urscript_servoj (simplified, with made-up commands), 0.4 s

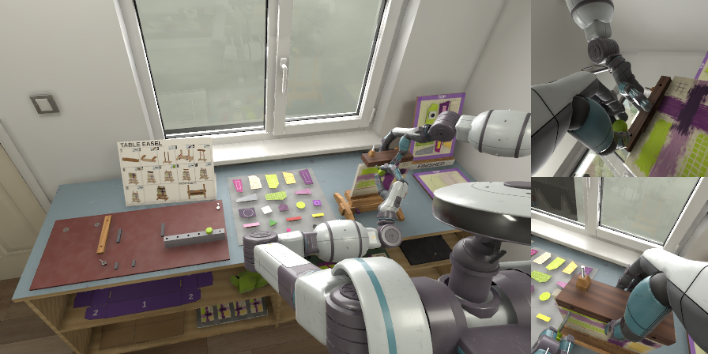R joints 137 52 -122 101 89 -35 50, 796 -190 322, -5 34 -94, 99 14 0, 54, tips 21 15 153, 30 89 155, 6 90 155. L joints 77 22 -89 111 -69 -77 59, 694 -129 318, 99 14 1, -7 53 -85, 18, tips 21 -38 153, 34 -76 155, 9 -77 154. Torso joints 477. Base. Camera -179 419 1112, 74 -8 -67, -9 -100 2
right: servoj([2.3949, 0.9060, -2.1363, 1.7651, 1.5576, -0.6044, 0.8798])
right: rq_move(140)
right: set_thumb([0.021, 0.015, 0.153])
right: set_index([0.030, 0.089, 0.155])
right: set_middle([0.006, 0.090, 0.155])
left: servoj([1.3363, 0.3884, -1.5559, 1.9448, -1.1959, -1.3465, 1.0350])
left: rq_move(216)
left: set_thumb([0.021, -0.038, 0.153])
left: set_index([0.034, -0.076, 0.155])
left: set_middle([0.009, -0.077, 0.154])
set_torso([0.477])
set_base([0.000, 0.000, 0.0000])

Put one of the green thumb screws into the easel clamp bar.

right: servoj([2.3940, 0.9061, -2.1361, 1.7649, 1.5585, -0.6033, 0.8789])
right: rq_move(172)
right: set_thumb([0.023, 0.048, 0.147])
right: set_index([0.030, 0.067, 0.149])
right: set_middle([0.006, 0.078, 0.151])
left: servoj([1.3399, 0.3893, -1.5488, 1.9335, -1.1913, -1.3358, 1.0442])
left: rq_move(247)
left: set_thumb([0.022, -0.050, 0.150])
left: set_index([0.032, -0.068, 0.152])
left: set_middle([0.009, -0.072, 0.153])
set_base([0.000, 0.000, 0.0001])
